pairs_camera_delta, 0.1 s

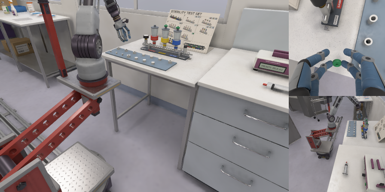R -148 -466 1401, 39 79 48, -38 61 -70, 35, tips 19 -26 146, 18 25 147, -18 18 148, -18 -18 148. Base. Camera 1316, 0 -83 -55

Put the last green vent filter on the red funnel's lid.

position x=+18 y=-17 z=-21 rotation rx=+3.3 ry=+7.1 rz=+6.5 grip=+1 thumb thumb_x=+0 thumb_y=+0 thumb_z=+0 index index_x=+0 index_y=+0 index_z=+0 middle middle_x=+0 middle_y=-9 middle_z=-3 ring ring_x=+0 ring_y=+9 ring_z=-3 | base forward=+0 left=+0 turn_left=+0.0
